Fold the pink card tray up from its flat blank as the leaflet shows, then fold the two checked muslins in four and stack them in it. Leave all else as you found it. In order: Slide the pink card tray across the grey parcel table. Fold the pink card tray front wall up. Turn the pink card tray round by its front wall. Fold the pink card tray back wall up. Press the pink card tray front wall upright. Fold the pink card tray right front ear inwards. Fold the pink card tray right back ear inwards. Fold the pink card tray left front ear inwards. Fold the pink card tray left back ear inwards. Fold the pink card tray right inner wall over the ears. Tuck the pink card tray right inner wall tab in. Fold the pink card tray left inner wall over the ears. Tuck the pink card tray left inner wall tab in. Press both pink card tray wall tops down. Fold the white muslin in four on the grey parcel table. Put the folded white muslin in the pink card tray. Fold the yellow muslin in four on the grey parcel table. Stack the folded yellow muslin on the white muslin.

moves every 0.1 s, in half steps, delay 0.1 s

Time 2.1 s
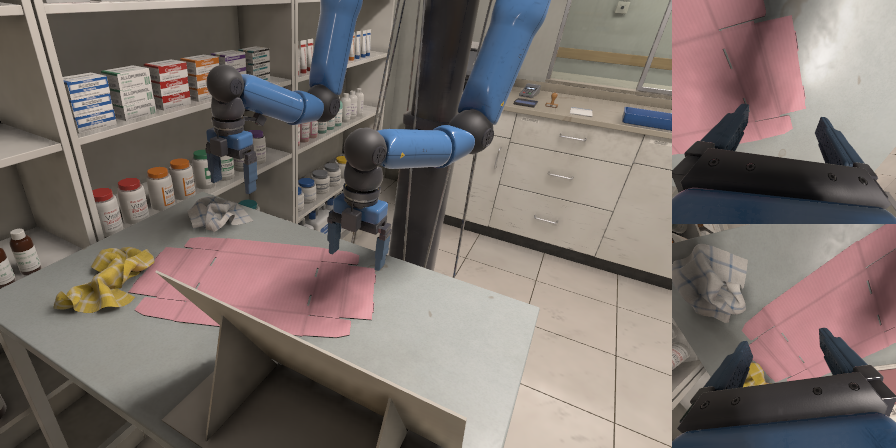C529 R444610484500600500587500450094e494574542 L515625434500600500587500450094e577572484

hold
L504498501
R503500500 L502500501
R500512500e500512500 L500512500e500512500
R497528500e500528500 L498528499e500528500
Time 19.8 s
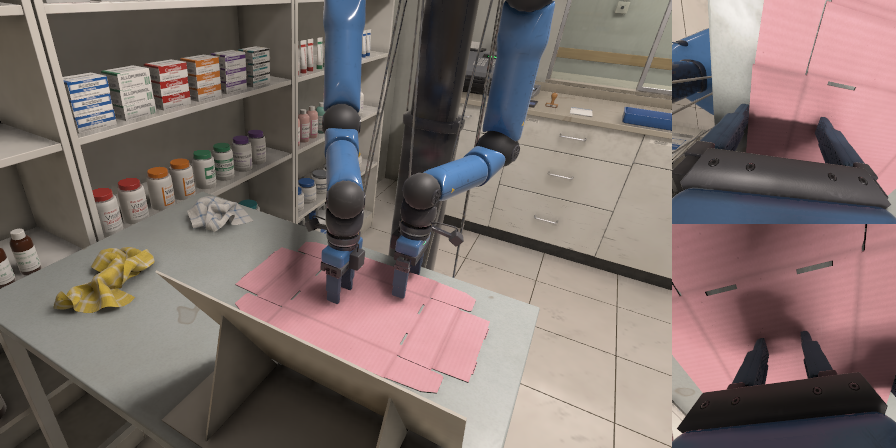C529 R509653441500600500551500586047e507581519 L547651450499600498453497412094e604589507

L498486493
L498486493
L496486492
L495486491
L495486491
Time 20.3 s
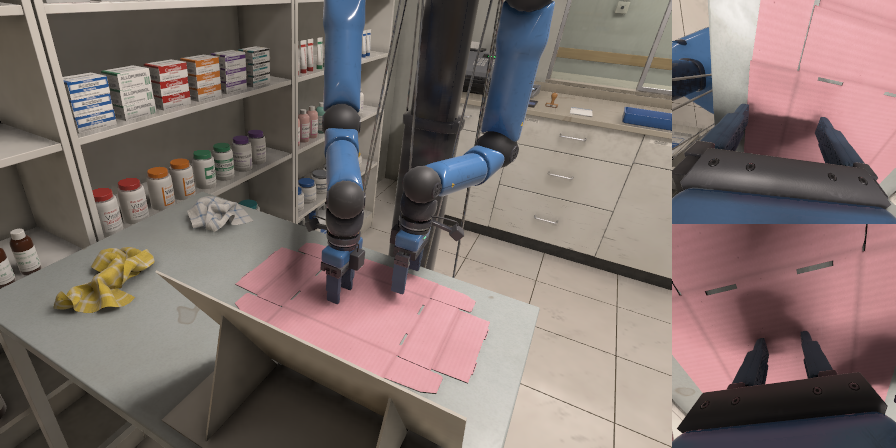C529 R509653441500600500551500586047e507581519 L546647449498600497453497412094e603589506

L495486491
L496488489
L496488489
L493488489
L493488486
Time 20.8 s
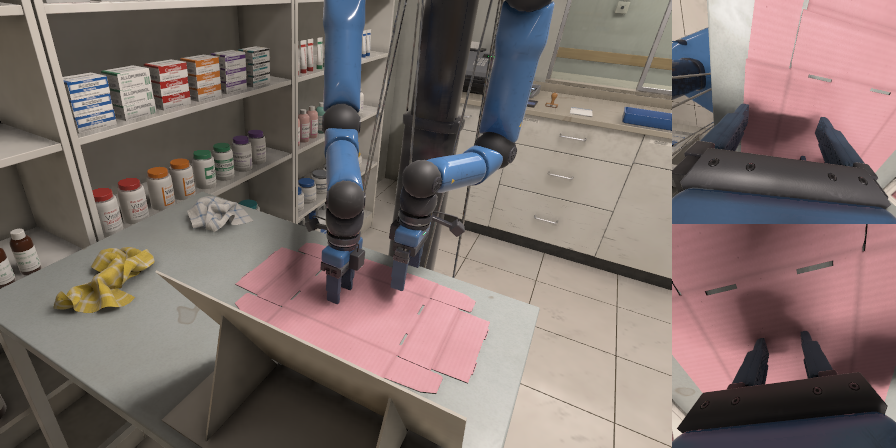C529 R509653441500600500551500586047e507581519 L545643446498600497453497412094e601589504

L493490486
L495494491
L496496492
hold
hold
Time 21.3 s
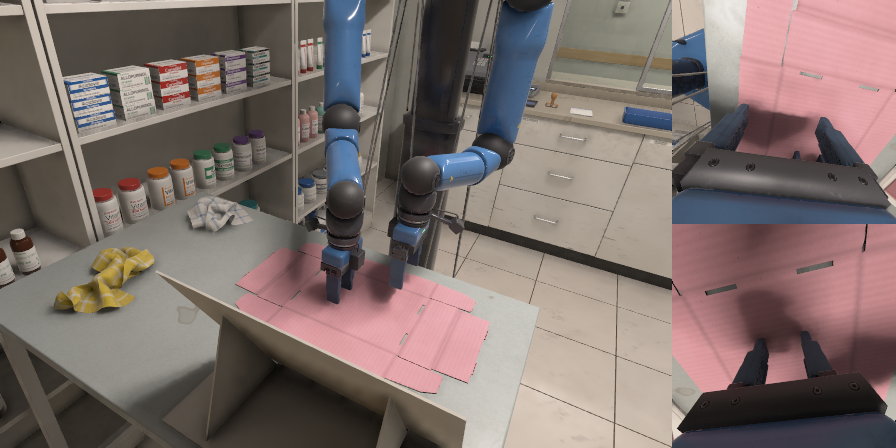C529 R509653441500600500551500586047e507581519 L544641444498600497453497412094e600589503

hold
L501510506
L503520515500502500500
L508530525
L510536532500502500500
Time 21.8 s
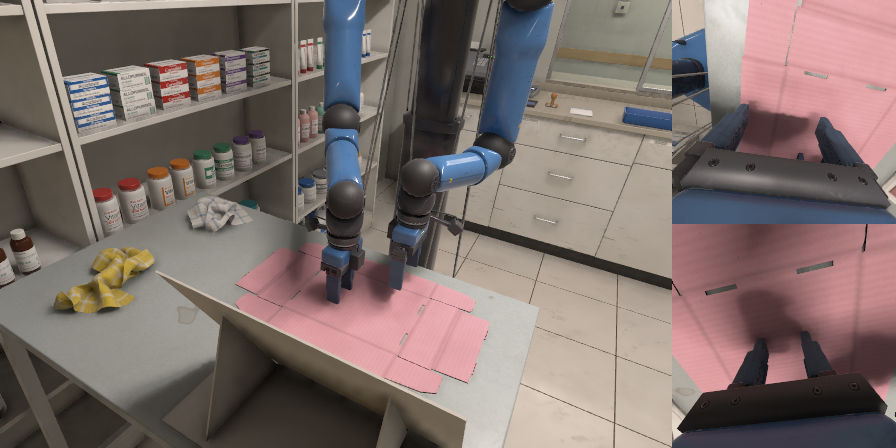C529 R509653441500600500551500586047e507581519 L545645448498600497452497412094e602589505

R499522504 L507534526
L503530518
L502524507
L502520501
R500524503 L498514499
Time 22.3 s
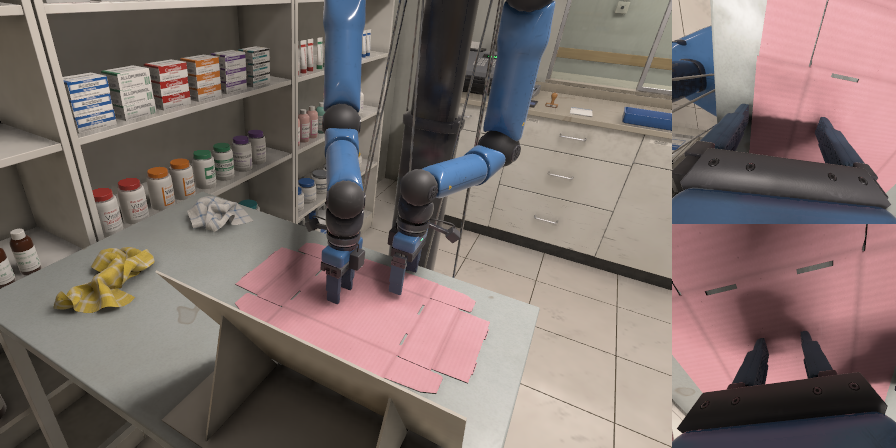C529 R509653441500600500551500586047e507581519 L546652452498600497452496412094e605589508

L498510499
L500506497
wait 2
L499502494
L498502493
L495502491
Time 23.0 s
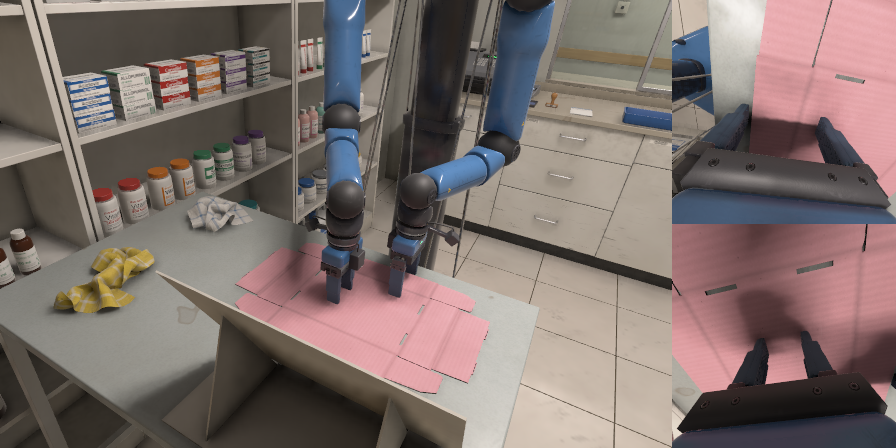C529 R509653441500600500551500586047e507581519 L546653452498600497452497412094e605589508

L493502489
L495502488
L495502488
L493502486
hold
